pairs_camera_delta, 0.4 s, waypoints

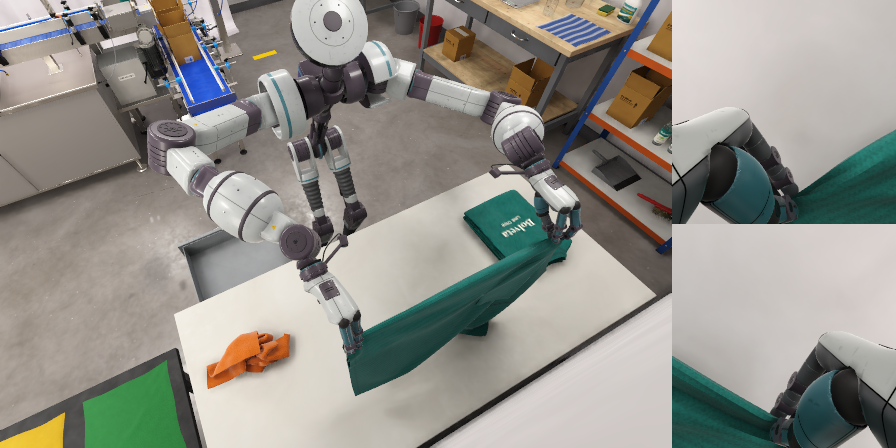R 39 265 824, 26 87 41, 35 31 -88, 0, tips 21 45 153, 30 62 155, 5 61 154. L 581 29 964, 27 86 43, -37 -32 87, 0, tips 21 -44 153, 30 -63 155, 6 -63 155. Base. Camera 2094, -5 -59 -81

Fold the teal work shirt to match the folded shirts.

R: position x=-21 y=-6 z=+71 rotation rx=+1.1 ry=-0.2 rz=-0.6 thumb thumb_x=+5 thumb_y=+37 thumb_z=-16 index index_x=-1 index_y=-25 index_z=-12 middle middle_x=+1 middle_y=-10 middle_z=-6 | L: position x=-20 y=-8 z=+71 rotation rx=+0.8 ry=-0.4 rz=+0.3 grip=+1 thumb thumb_x=+5 thumb_y=-37 thumb_z=-17 index index_x=-2 index_y=+25 index_z=-12 middle middle_x=+1 middle_y=+12 middle_z=-7 | base forward=+0 left=+0 turn_left=+0.0
